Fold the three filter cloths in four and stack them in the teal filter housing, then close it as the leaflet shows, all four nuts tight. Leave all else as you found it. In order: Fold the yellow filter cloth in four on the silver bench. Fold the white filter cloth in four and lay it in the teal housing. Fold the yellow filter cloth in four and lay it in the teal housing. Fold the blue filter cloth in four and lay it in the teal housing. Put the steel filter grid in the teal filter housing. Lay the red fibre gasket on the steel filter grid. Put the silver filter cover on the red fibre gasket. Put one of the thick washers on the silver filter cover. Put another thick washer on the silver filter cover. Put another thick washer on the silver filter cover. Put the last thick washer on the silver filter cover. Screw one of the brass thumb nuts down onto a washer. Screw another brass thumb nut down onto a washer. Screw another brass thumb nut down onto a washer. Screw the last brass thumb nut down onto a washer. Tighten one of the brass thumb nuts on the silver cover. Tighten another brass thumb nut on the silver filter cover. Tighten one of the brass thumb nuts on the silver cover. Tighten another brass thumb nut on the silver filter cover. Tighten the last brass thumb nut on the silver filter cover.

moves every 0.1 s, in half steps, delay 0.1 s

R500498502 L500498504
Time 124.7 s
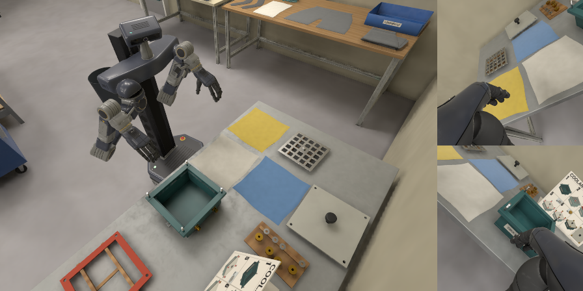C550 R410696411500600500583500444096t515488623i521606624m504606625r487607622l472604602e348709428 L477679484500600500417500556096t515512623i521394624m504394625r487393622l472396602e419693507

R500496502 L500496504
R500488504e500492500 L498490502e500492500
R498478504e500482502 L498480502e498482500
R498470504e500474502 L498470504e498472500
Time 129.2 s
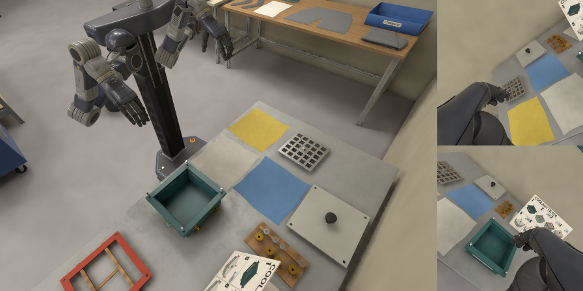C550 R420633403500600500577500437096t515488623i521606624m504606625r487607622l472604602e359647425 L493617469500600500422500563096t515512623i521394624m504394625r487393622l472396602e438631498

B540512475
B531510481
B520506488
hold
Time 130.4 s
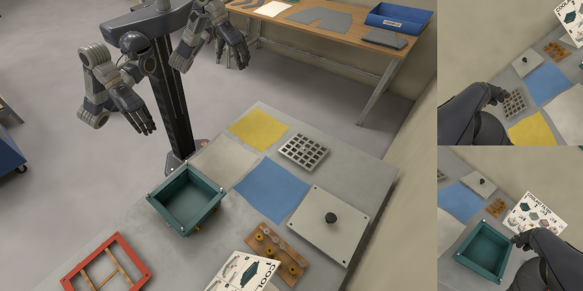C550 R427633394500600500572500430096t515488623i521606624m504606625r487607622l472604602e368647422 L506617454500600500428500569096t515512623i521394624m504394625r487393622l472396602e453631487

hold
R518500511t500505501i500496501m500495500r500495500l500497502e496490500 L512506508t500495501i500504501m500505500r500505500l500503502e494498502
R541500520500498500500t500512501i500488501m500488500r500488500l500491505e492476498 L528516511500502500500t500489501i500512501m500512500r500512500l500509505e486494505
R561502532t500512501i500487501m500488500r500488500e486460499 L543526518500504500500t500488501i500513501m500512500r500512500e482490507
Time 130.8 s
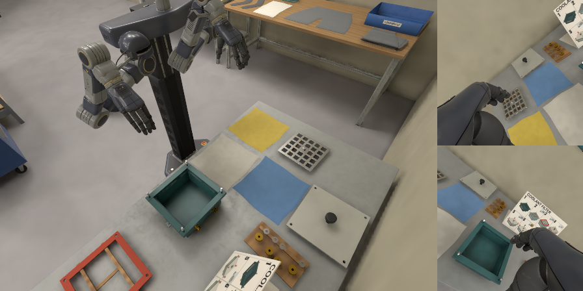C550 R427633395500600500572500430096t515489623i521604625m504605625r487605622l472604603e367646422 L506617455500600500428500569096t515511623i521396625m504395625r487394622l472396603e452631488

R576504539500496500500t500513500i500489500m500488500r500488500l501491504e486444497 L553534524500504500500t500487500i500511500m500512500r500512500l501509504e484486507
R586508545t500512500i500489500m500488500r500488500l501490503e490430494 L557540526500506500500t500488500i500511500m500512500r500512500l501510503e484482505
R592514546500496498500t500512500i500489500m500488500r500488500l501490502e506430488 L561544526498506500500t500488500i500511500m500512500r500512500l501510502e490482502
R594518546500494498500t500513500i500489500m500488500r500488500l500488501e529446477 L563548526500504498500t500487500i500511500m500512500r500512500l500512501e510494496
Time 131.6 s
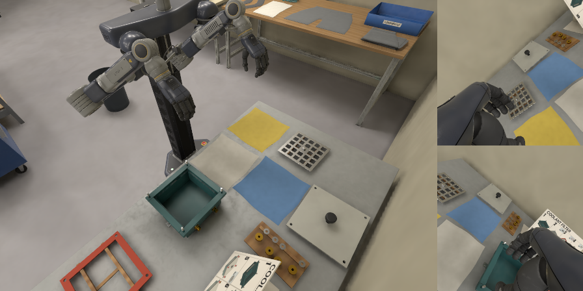C550 R463640411500600501576501435045t515517624i521577625m504577625r488578622l473579609e376624414 L531636463499600500434499575045t515483624i521423625m504423625r488422622l473421609e453627487

R582532539498496500500t500512498i500492499m500495499e577488473 L553552522498504498500t501489498i500507499
R578532539500496500500t500501501i500498500m500498500e577494477 L551552522498504500500t503472493i500515497m500507498
R576536537500496498500t500510498i500494499m500496499r500499500l500499500e579506483 L549552520500504500500t500496500i500503500m500502500l500501500
R573538533500496498500t500494501i500503501m500501501e582520487 L549552518500506500500t499511502i500494501m500499500
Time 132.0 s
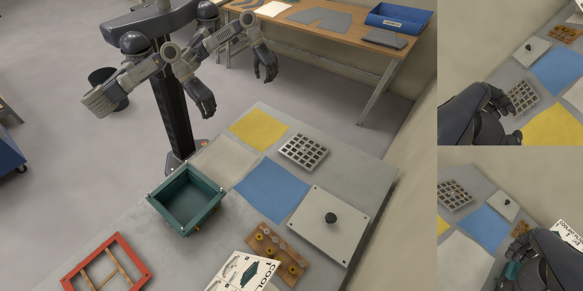C550 R482647419499600500578501437031t515526623i521571625m504573624r488575622l473577609e392621408 L543647467500600500436500577025t516469622i521432624m504428625r488426622l473423609e461630484

R571542533 L547556516m500497501
R567544531498498498500 L545556514500504498500
R565544529498496498500 L541556514500504498500e540540498
R563544528 L539556514498504500500e540542500
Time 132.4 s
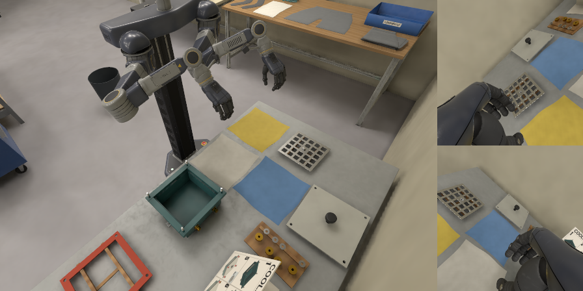C550 R498656425500600500579500439038t515521624i521573626m504574625r488574622l473576609e409625406 L553660470500600501439499579038t515479624i521427625m504427625r488426622l473424609e470635483

R561546526500498500500 L537558513498504500500e538534502
R557548524500498500500 L534558511e530526503
R553548522 L532558509500504500500
R551548520500498498500 L530558507
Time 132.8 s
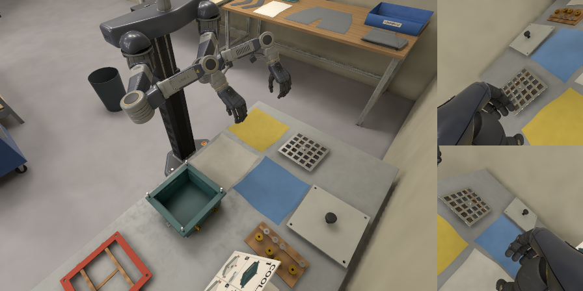C550 R511667430499600500580501440039t515520624i521573626m504574625r488574622l473576609e423629407 L562673472500600500442500581039t515480624i521426625m504427625r488426622l473424609e477643483

R549550518e543518512 L528560505500504498500
R545552516 L526560505
R543554514498498500500 L524560505498502500500e522524509
R543562514 L522562503498504500500e520522509
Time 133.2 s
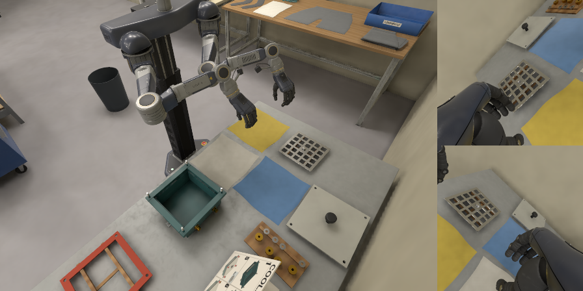C550 R522678434500600500581500441039t515520624i521573626m504574625r488574622l473576609e433633409 L568686473500600500444500583039t515480624i521426625m504427625r488426622l473424609e483649484

R541570512500498498500 L522564503e520528511
R539576512 L520566503500502500500e518530511
R536580511 L518566501500502500500e519528513
R532586509 L518566501500504498500e519528513
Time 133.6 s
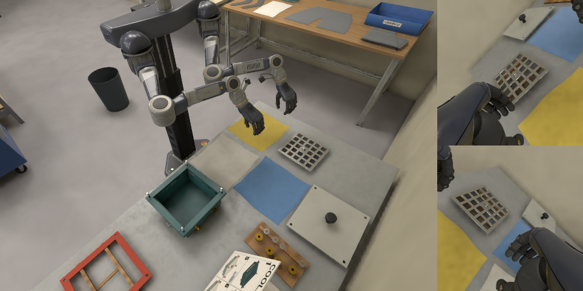C550 R531692436500600500582500442039t515520624i521573626m504574625r488574622l473576609e440641413 L573699473500600500445500584039t515480624i521426625m504427625r488426622l473424609e487655487

R528588507 L516568501e517528515
R524582507 L512564500e515526513
R522574505 L510556500500502500500e515522513
R516560501 L506542500e512518512
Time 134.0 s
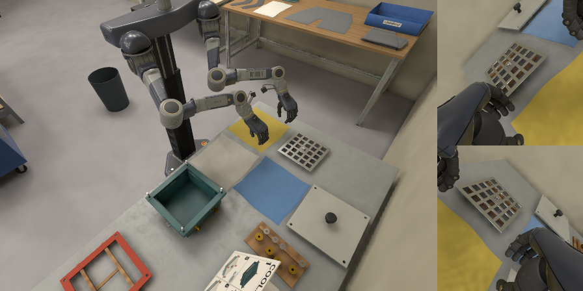C550 R538711437500600500582500442039t515520624i521573626m504574625r488574622l473576609e446649419 L577714473500600500447500585039t515480624i521426625m504427625r488426622l473424609e490661490

R508540502500498498500 L502530500e508512508
R502520502 L500516500
hold
hold
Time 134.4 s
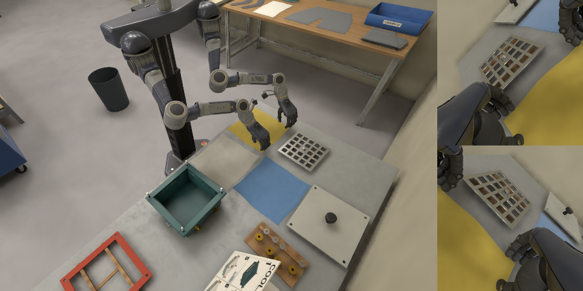C550 R541723438500600500582500443039t515520624i521573626m504574625r488574622l473576609e448654422 L578723472499600500448500585039t515480624i521426625m504427625r488426622l473424609e492664491

hold
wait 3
R498496502 L498496502
hold
hold
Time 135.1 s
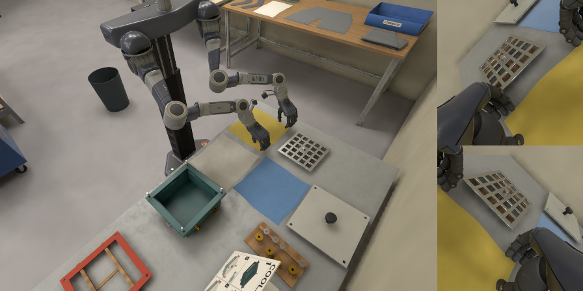C550 R541723438500600500582500443039t515520624i521573626m504574625r488574622l473576609e448654422 L578723472500600500448500585039t515480624i521426625m504427625r488426622l473424609e492664491

hold
R498504500 L498504502
R498512502498500498500 L498512502498500498500
R498518502 L498520502496500498500
R498520502498500498500 L498522502496500498500
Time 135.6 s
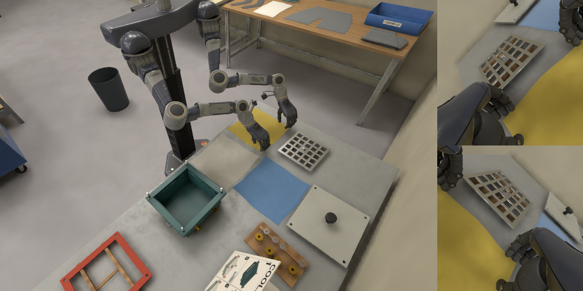C550 R541724438501600499582499443039t515520624i521573626m504574625r488574622l473576609e448655422 L578724472500600499448501585039t515480624i521426625m504427625r488426622l473424609e492664492

R498514502498500498500 L498518502498500498500
R498502502 L498510500
L498510502
R500502500 L498508502
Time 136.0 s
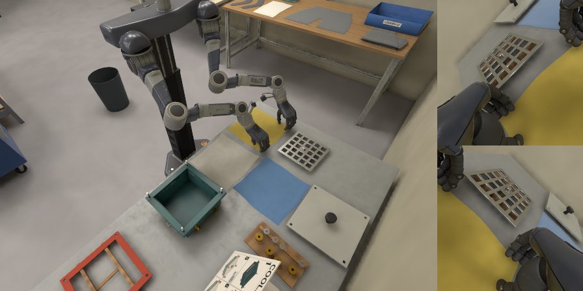C550 R541726438502600498582497443039t515520624i521573626m504574625r488574622l473576609e448656423 L578727472501600498448502585039t514481624i521426625m504427625r488426622l473424609e491666493

R500504500
R500506500 Lt501499501
Rt500501500
L500506502
hold
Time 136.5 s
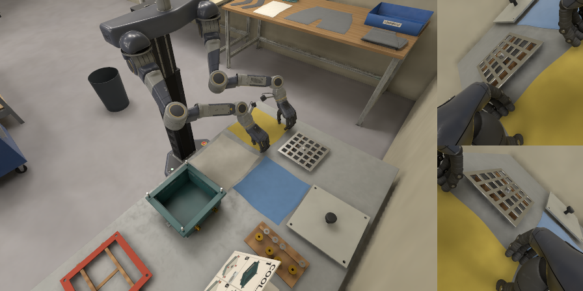C550 R541726438502600499582498443039t515520624i521573626m504574625r488574622l473576609e448657423 L578726472501600498448502585038t514480625i521426625m504427625r488426622l473424609e491666493

Lt502500500
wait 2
Rt500505500i500494500m500495500r500495500l500496500 Lt501495500i500504500m500505500r500505500l500504500
Lt500495500
Ri500493500m500495500r500495500l500496500 Li500504500m500505500r500505500l500504500
Rt500504500i500493500m500495500r500495500l500495500 Lt500495500i500504500m500505500r500505500l500505500
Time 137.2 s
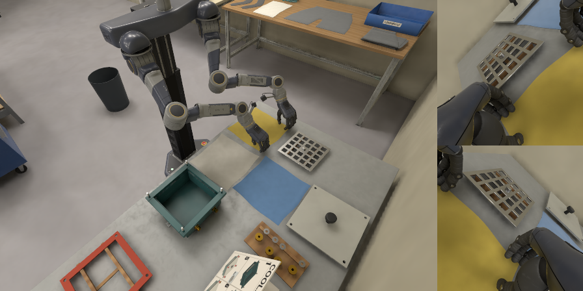C550 R541726438502600499582498443033t515522624i521569626m504570625r488570622l472573609e448657423 L578727472501600498448502585033t515478624i521429625m504430625r488430622l472427609e492666493

Ri500493500m500495500r500495500l500495500 Li500504500m500505500r500505500l500505500
Rt500504501i500493500m500495500r500495500l500495500 Lt501496500i500504500m500505500r500505500l500505500
Rt500504500i500493499m500495500r500495500l500495500 Lt501496500i500504500m500505500r500505500l500505500
Rt500505500i500493499m500495500r500495500l500495500 Lt501495500i500504500m500505500r500505500l500505500
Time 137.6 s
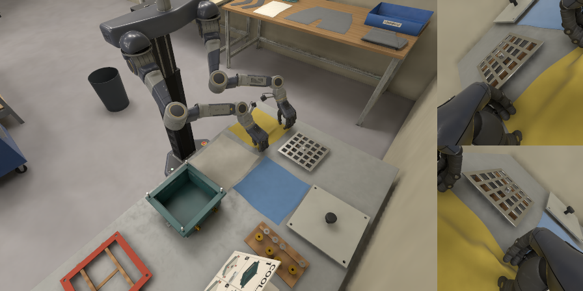C550 R541726438502600499582498443024t515525624i521562626m504565625r488565622l472568609e448657423 L578727472501600498448502585025t514474624i521433625m504435625r488435622l472432609e492666493

Rt500506500i500494500m500495500r500494500l500494500 Li500504500m500505500r500505500l500506500
Ri500495500m500495500r500494500l500494500 L498508502t500496500i500504500m500505500r500505500l500506500
Rt500505500i500495500m500495500r500494500l500494500 Lt500496500i500504500m500505500r500505500l500506500
R498504500t501506500i500494499m500494500r500494500l500494500 Lt500496500i500504500m500505500r500505500l500506500
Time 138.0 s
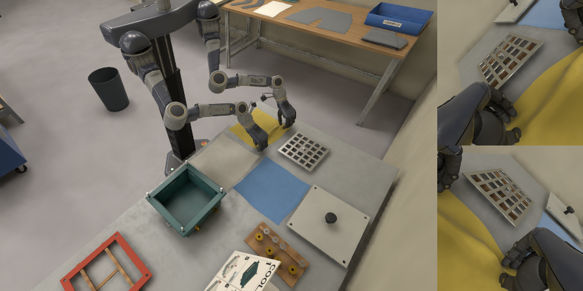C550 R541726438502600499582498443011t514530624i521554626m504559626r488558622l472561609e448657423 L578727472501600498448502585015t515470624i521438625m504442625r488441622l472439609e491666493

Rt500506500i500494499m500494500r500494500l500494500 Lt501496500i500504500m500505500r500505500l500506500
R500506500t500506500m500494500r500494500l501494500 Lt501495500i500504500m500505500r500506500l501506500
Rt500502499m500493499r500495499l501494500 Lt501495500i500505500m500505500r500506500l501506500
R498506500t501507498i500497499m500497499 Lt500496500i500505500m500505500
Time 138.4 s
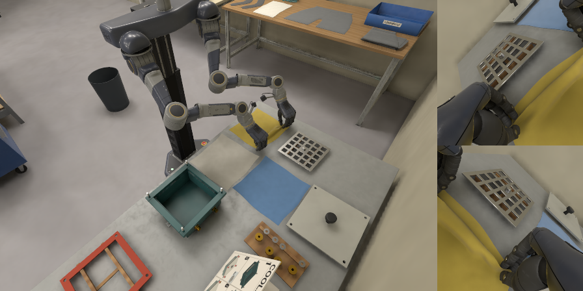C550 R541726438502600499582497443001t514534625i521548625m504552626r488550622l472553610e448657423 L578727472501600498448502585004t515465624i521444625m504449625r488448622l472447610e491666493

Rt502516495i499493497m500496497 Li500505500
R498504500t503524492i498489495m501495496 Lt501499500i500506500
Rt503526490i498487494m501494496 Li500506498m500500499
Lt501489497m500503498
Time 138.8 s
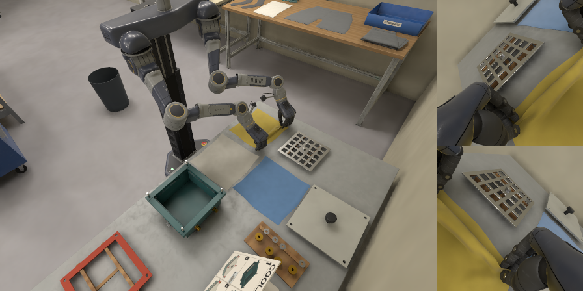C550 R541726438502600499582497443000t514536625i521549625m504551626r488547621l473549610e448657423 L578726472501600498448503585000t514465625i521448626m504452626r488453622l473451610e491666493

L498508504t502481494i499507497m500506498
Lt503474490i499510495m501508496
Rm500493497 Lt503474490
Rt505524491 Li498511495m501507496
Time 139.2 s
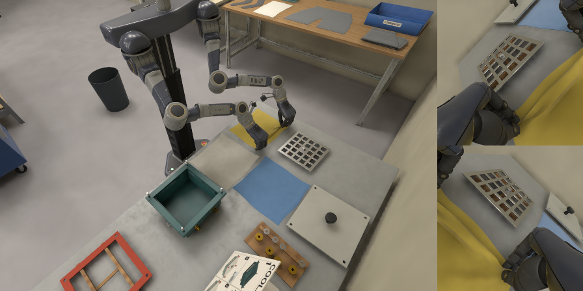C550 R542726438502600499582497443000t513536625i517549625m504551625r488547621l473549610e448657423 L578726472501600498448503585000t515464625i522451625m504452626r488453622l473451610e491666493

hold
L498506502
Lt503475490
hold
R496504498 L500508504
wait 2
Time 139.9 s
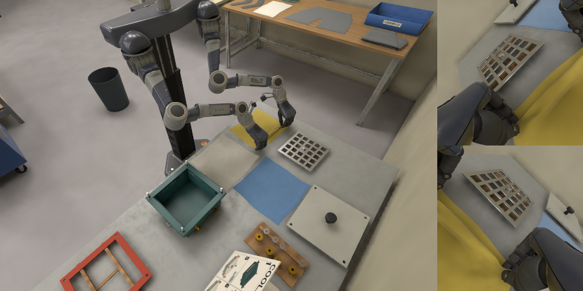C550 R542726438502600499582497443000t512536625i517549625m503551626r488547621l473549610e448657423 L578726472501600498448503585000t514463625i518449626m504452625r488453622l473451610e491666493

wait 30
R496498500 L498502504498500500500
R494492500498500498500 L496496506498500498500
R492484502496500496500 L494486508498500498500
R488476506496500494500 L490478512496500496500
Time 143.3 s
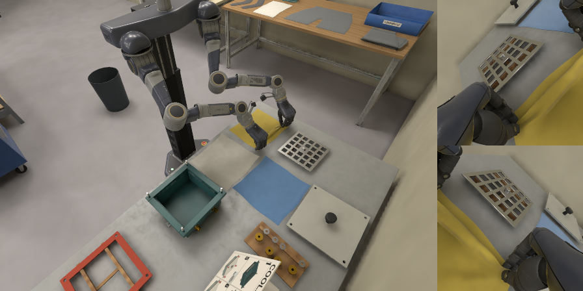C550 R541725438503600498582496443000t512536625i517549625m503550626r488547621l473549610e447657423 L578726472502600497448504586000t515463625i518449626m504452625r488453622l473451610e491666493

R486472509496500494500 L489472514494500496500
R486472513496502494500 L487470515494500496500
R485472515496500494500 L487472517494500496500
R483474517496500494500e492492492 L485474519494500496500e488494496
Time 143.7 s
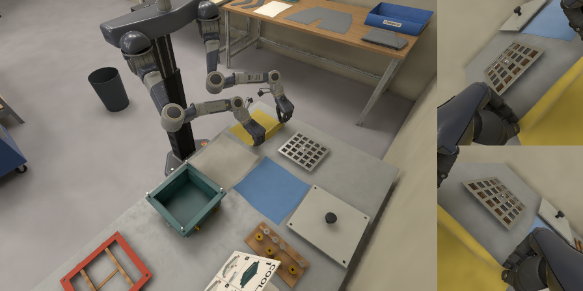C550 R539720440508600495582491443000t512536625i517549625m503550626r488547621l473549610e445656421 L576720475505600492448509585000t515463625i518449626m504452625r488453622l473451610e488666493

R483476519496500494500 L483476519494500496500
R481478519496500494500 L483478521494500496500
R481482519496500494500 L483482521494500496500
R483484519 L483484519494500498500
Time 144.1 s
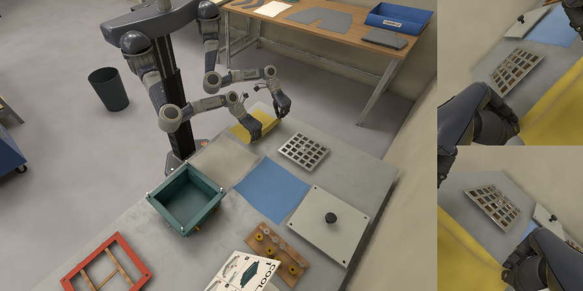C550 R535714443512599491581485444000t513536625i517549625m503550626r488547621l473549610e442655419 L572715479508599488449515585000t515463625i518449626m504452626r488453622l473451610e484666492

R485488515498500496500 L487488515496500498500
R488492510 L490492512
R494498506 L494496506498500500500
hold
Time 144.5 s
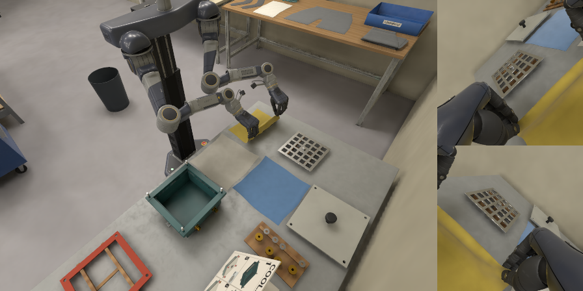C550 R533712446515598490581482444000t512536625i517549625m503550626r488547621l473549610e441656419 L570713481509598485449518584000t515463625i518449626m504452626r488453622l473451610e482667493

L500500502
R498498502
hold
hold
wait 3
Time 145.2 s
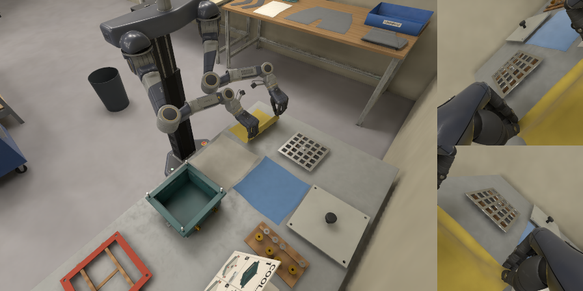C550 R533712446515598490581482444000t512536625i517549625m503550626r488547621l473549610e441656419 L570713481509598485449518584000t515463625i518449626m504452626r488453622l473451610e482667493

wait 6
R494496506498500498500 L494496506498500498500
R490494510496500496500 L490494512
R485494517496500494500e498500498 L485494517496500496500
R479494521496500494500 L481494523492500494500e488502502
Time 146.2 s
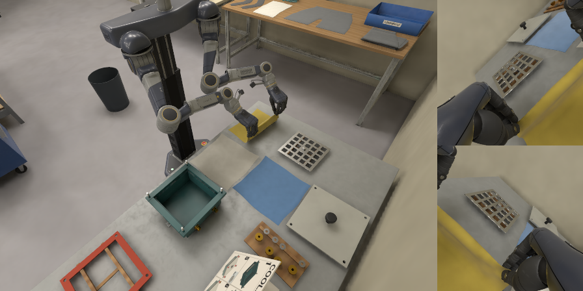C550 R532712448517598488580480444000t512536625i517549625m503550626r488547621l473549610e440657419 L569712483510598483449519584000t515463625i518449626m504452626r488453622l473451610e481667493

R477494523496500492500 L477494525492500494500
R475496525494500492500 L477496527492500496500
R473500529494500492500 L475500529492500496500e483526519
R475500529496500492500 L475502529492500496500e475538531
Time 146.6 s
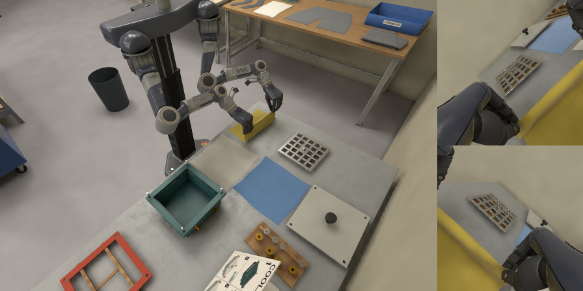C550 R527711452522596485579473445000t513536625i517549625m503550626r488547621l473549610e439658419 L564711488514596477450527582000t515463625i518449626m504452626r488453622l473451610e477669494

R473504527496500494500 L475504529494500496500e473542537
R473506527494500494500 L477504527494500494500e473536537
R475510527494500492500 L477510527492500494500e477526531
R477514525496500492500 L477514527492500496500e477524531
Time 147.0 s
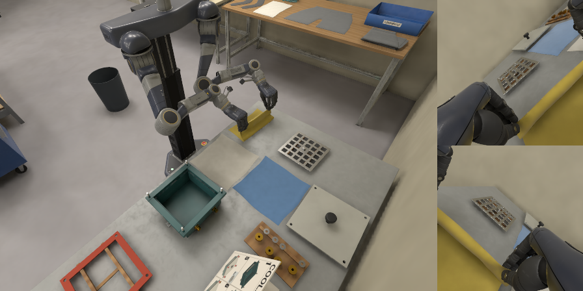C550 R522712458527594481577467446000t513536625i517549625m504550626r488547621l473549610e438662421 L559712493518594472451533581000t515463625i518449626m504452626r488453622l473451610e471677502

R477518523496500492500 L477518525492500496500e475526533
R479520523494500492500 L479520523492500494500e479518527
R481522523494500492500 L481522521492500494500e479514525
R481524519494500492500 L483526519492500496500e479516531
